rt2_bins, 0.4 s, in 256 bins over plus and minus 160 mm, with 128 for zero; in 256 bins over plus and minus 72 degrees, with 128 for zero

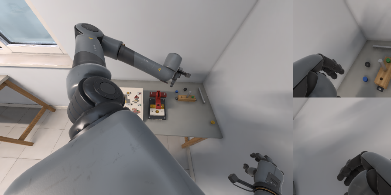R 469 -236 1005, 48 0 -88, 88 0 48, 36, tips 17 20 123, 26 73 125, 6 73 124, -13 40 66. L 548 300 1061, 1 0 -100, -95 -32 0, 88, tips 17 6 124, 28 -98 125, 6 -100 125, -17 -99 121. Base. Head 50 55. Camera 96 56 1535, 37 44 -82, 77 -64 0

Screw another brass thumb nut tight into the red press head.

0 128 128 128 128 128 128 159 128 128 128 128 128 128 128 128 128 128 128 128 117 166 104 130 129 157 111 128 117 129 127 140 128 128 139 128 129 140 128 128 128 128 128 128
